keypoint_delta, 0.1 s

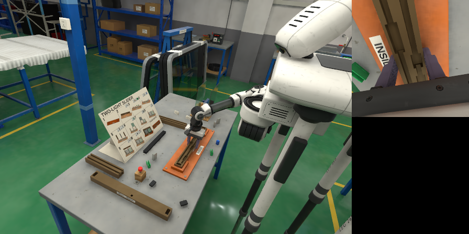R 171 772 936, 0 100 -1, -90 1 44, 44. Base. Camera 804, 5 53 85, 100 -9 0

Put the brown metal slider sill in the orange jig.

R501501499508500497488500507 B500500500
